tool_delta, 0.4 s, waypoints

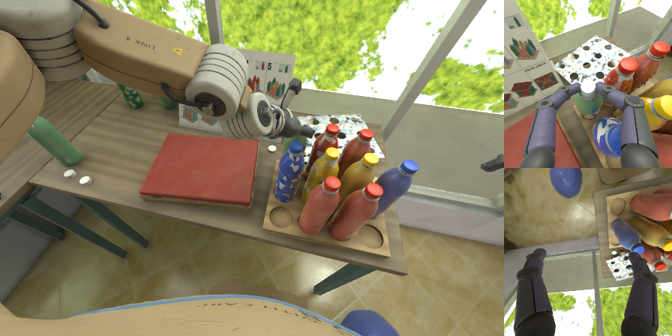R 446 262 170, 7 99 13, -90 0 44, 126, tips 0 -74 146, 0 74 147. L 117 357 407, 54 59 60, 75 0 -66, 19, tips 0 18 145, 0 -17 146. Base. Head 9 53. Camera 1389, 0 80 60, 100 0 0

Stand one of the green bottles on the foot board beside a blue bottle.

R500500500t500500500i500500500 L498500501500500500485t500492497i500513495 B500500500 E496498
